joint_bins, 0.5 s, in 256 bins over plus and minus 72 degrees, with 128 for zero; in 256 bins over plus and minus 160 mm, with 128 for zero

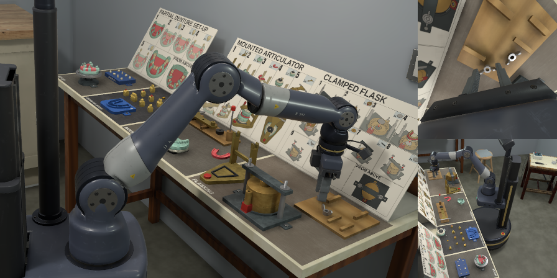R joints -1 47 53 0 81 18, 630 8 38, -1 0 -100, -30 -95 0, 39. Torso joints 361. Base. Camera -8 -1063 690, 26 88 -41, 97 -24 10

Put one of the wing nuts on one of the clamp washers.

128 127 125 128 132 128 0 128 128 128 128
